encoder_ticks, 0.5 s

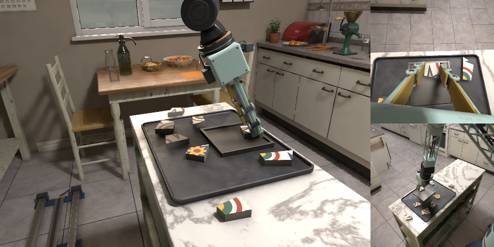R joints -9 46 121 -143 13 -19, 815 71 54, 42 -7 -91, -18 -98 0, 50. Torso joints 220. Camera 435 -531 365, 27 88 -40, 95 -31 -4
1951,2571,3420,420,2196,1829,50,220

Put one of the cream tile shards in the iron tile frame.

1952,2576,3418,409,2198,1839,44,220
